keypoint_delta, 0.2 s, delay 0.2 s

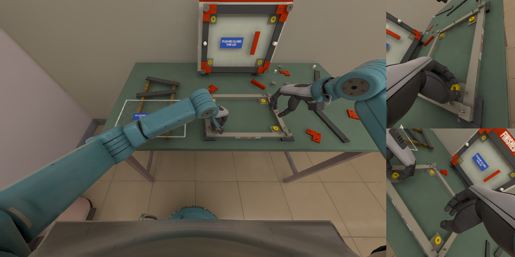R 321 362 337, 0 100 0, -31 0 95, 22, tips 15 28 125, 24 65 126, 6 65 125. L 107 472 342, -3 100 -1, -71 -3 -70, 14, tips 16 -32 125, 24 -60 125, 6 -61 125. Base. Head 0 55. Camera 500, 0 82 57, 100 0 0

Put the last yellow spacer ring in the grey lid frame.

R500500500501500496499500504t500500500i500500500m500500500 L501511500507500510488500490t501492498i499503499m500503499 E501500
